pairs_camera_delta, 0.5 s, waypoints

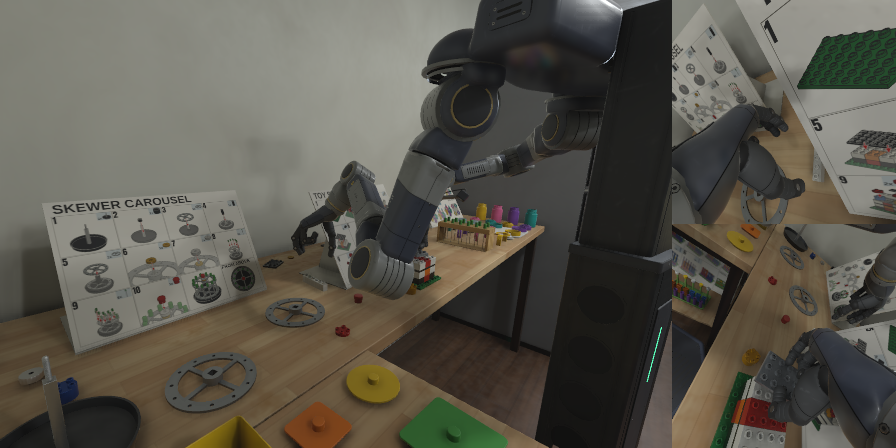R 227 82 926, -2 98 20, -82 10 -57, 20, tips 17 23 107, 17 70 108, 6 45 63, -10 43 56, -22 42 51. L -56 75 879, -2 98 21, 96 8 -26, 71, tips 15 -4 124, 24 -89 125, 7 -90 125, -10 -40 66, -21 -39 60. Base. Camera 373, 2 -98 -21

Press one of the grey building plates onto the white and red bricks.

R: position x=+9 y=+12 z=+23 rotation rx=+0.1 ry=-12.2 rz=-2.5 grip=-15 thumb thumb_x=+1 thumb_y=+8 thumb_z=-3 index index_x=+1 index_y=-9 index_z=-3 middle middle_x=+0 middle_y=+0 middle_z=+1 ring ring_x=-1 ring_y=+0 ring_z=+1 little little_x=+0 little_y=+0 little_z=+0 | L: position x=+0 y=+0 z=+0 grip=+1 thumb thumb_x=+0 thumb_y=+0 thumb_z=+0 index index_x=+0 index_y=+0 index_z=+0 middle middle_x=+0 middle_y=-1 middle_z=+0 ring ring_x=+0 ring_y=+0 ring_z=+0 little little_x=+0 little_y=+0 little_z=+0 | base forward=+0 left=+0 turn_left=+0.0
